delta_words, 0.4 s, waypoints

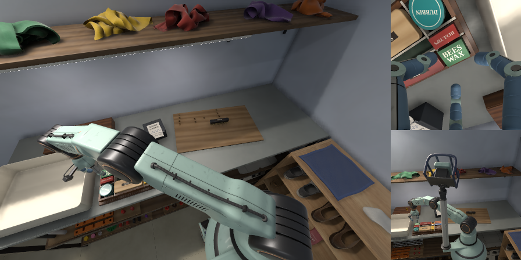R -460 643 261, 0 100 0, -74 0 67, 61, tips 0 -39 147, 34 19 146, -34 19 147. Base. Head -19 53. Camera 765, 0 80 61, 100 0 0

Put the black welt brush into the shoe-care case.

R right 7 up 11 away 4 cw 1 close 9t500505500i496498500m504498500 B500500500
